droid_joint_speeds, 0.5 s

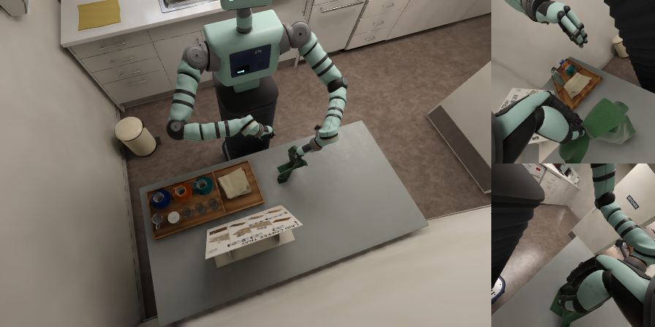R joints 62 45 -72 117 92 -58 7, 329 -9 1086, 0 0 -100, 0 100 0, 25, tips 13 20 104, 18 57 105, 3 58 105. L joints 44 40 -44 85 111 -82 -31, 462 126 1036, 0 -1 -100, -1 100 -1, 0, tips 13 -29 105, 18 -41 105, 4 -40 105. Torso joints 441. Base. Camera 838 -266 2066, -38 11 -92, 32 95 -2

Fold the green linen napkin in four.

[0.00, 0.00, 0.00, 0.00, 0.00, 0.00, 0.00, 0.69, 0.000, 0.000, 0.000, 0.000, 0.000, 0.000, 0.000, 0.000, 0.000, -0.18, 0.08, 0.08, -0.14, 0.06, 0.01, -0.34, 1.00, 0.000, 0.000, 0.000, 0.000, 0.000, 0.000, 0.000, 0.000, 0.000, 0.000, 0.000, 0.000, 0.000]
